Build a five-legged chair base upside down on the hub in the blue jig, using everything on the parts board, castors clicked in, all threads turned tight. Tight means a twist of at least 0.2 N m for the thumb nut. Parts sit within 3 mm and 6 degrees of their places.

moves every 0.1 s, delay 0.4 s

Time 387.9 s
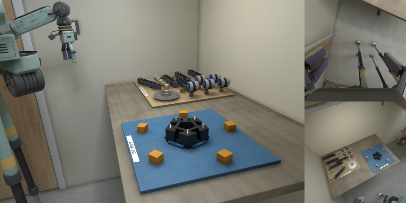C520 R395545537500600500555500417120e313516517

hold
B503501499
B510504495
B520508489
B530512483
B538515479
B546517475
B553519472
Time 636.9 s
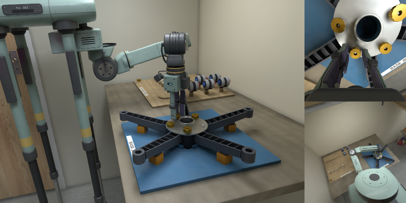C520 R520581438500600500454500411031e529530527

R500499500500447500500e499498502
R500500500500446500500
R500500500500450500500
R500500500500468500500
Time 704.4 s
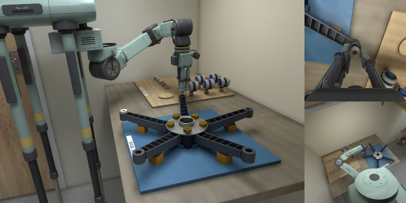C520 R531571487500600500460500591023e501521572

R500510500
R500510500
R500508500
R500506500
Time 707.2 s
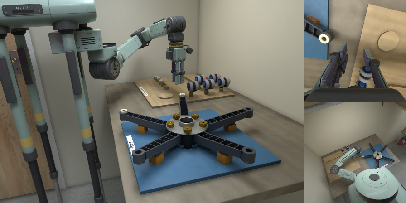C520 R527569512500600499456501590037e480526588

R489509565501497500500e449500501
R489511565e456504499
R488512566501498500500e464514500
R489513564501497500500e472517500
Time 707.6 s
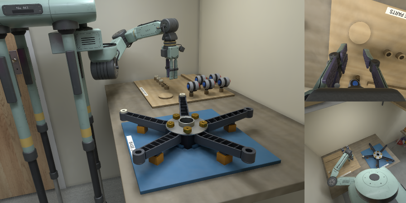C520 R521571541500600499452501588037e451527596

R489515565501497501500e477514499
R490514559501497500500e484513499
R492512549501498500500e487509499
R495509535501499500500e495507500
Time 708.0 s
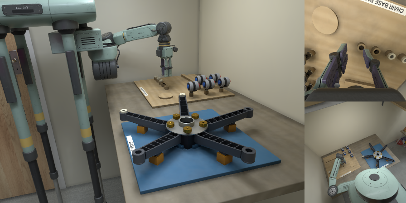C520 R516575570500600499449501586037e431531596

R498505520501499500500e498503500
R500502509e499501500
R500500502
hold
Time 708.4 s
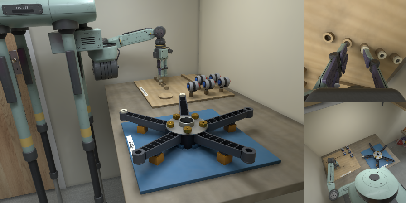C520 R511581596500600499445501584037e422537596

hold
R501504500
R501510500
R501516500
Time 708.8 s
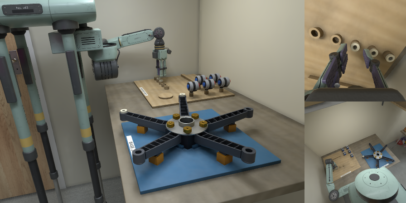C520 R510582601500600500444500583037e421538596

R500519500
R500516499
R500509500
R500504500
hold
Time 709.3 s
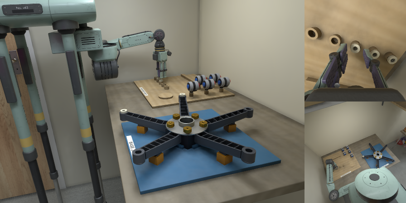C520 R510586602500600500444500583037e421540596

hold
R500500500500500500463
hold
hold
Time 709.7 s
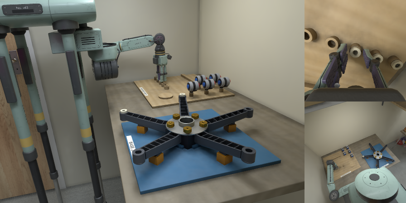C520 R510591601500600500444500583037e421543596

hold
hold
hold
hold
hold
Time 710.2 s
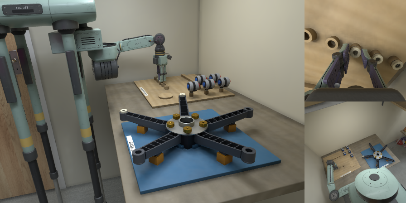C520 R510591601500600500444500583025e421543596

hold
R500497500
R500493500e499492499
R500487500
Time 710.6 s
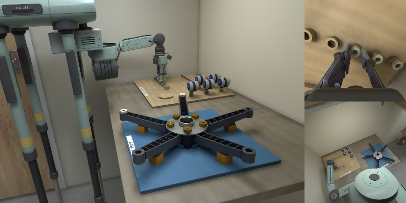C520 R510591601500600500444500583023e421543596

R501482498
R504479491
R508477482
R515478469e516484501
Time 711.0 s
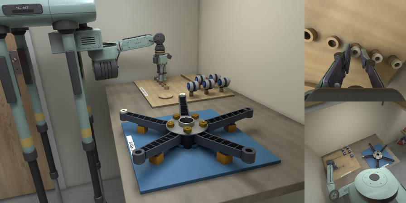C520 R510590601500600500445500583023e421541596

R520480458e523482501
R524481449500500500500e530483501
R527483444e536483500
R528483441e541482498
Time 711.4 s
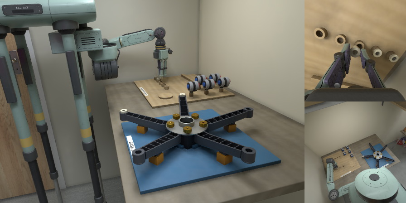C520 R512581597500600500444500583023e423537596

R528483440e545479494
R528484441e546479491
R528484441e548479487
R528486441e550481483
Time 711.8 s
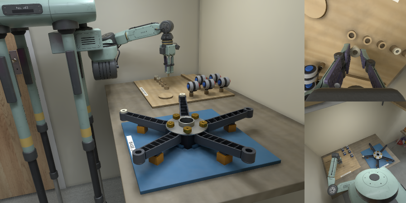C520 R523572576500600501444499583023e436529597

R528488440e551483480
R529492441e553492478
R529496441e557503476
R529500439e556503471
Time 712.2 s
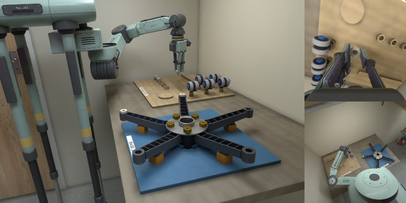C520 R535565550500600501444499583023e457519593

R529502440e550496465
R528503441e546495461
R529504440e546501458
R529506440e547514456
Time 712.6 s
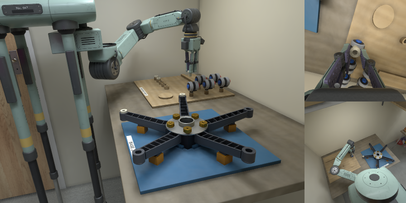C520 R548561523499600500444499583023e482515583

R529507441
R529507440
R529507440e530504444
R529508441e525504441
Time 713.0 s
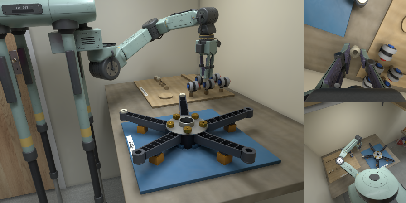C520 R561562496499600500444499583023e504514565

R529508441e521507439
R527508446e516508441
R523506455
R516504470
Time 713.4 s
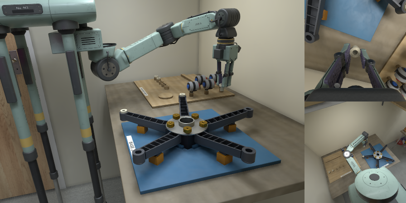C520 R573565470499600500444499583023e521519542

R511503483
R506502493
hold
hold
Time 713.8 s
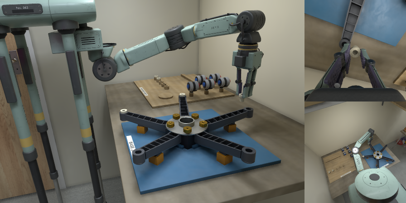C520 R584568446499600500444499583023e529522515

R501500501
hold
hold
R500501500
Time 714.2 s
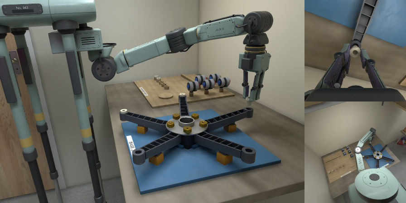C520 R587569441500600500444500583023e529524509

R500503501
R500506501
R501508501
R501509501
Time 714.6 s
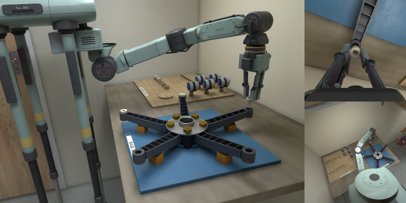C520 R587569441500600500444500583023e529524509

R500509500
R500510500
R500512500e501503502
R501512501e500501503
